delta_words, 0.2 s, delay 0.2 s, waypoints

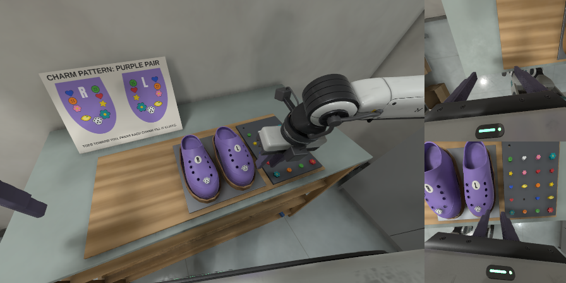R 159 394 256, -7 98 20, 99 4 13, 31. L -390 311 77, 0 100 0, 94 0 34, 110. Base. Head -7 49. Camera 1333, 0 76 65, 100 0 0

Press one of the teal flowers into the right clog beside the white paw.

R right 60 down 40 away 20 tipnear 9 cw 13 tipright 2 L left 1 up 1 near 1 tipaway 0 B500500500 E500500
